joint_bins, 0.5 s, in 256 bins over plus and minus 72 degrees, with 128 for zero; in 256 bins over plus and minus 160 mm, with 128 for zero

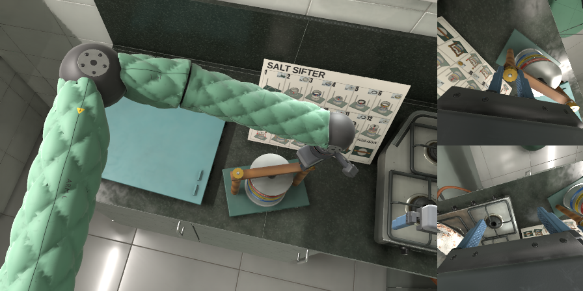R joints 102 82 -102 131 -89 89 -131, 548 -424 304, 0 0 -100, 0 100 0, 110. L joints 97 11 -108 98 94 -72 127, 688 -170 207, 0 0 -100, -66 75 0, 28. Torso joints 803. Camera 333 3 1088, 37 9 -93, 24 -97 0

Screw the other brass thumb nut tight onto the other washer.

129 128 128 128 129 129 128 255 126 129 131 128 127 126 23 0 125
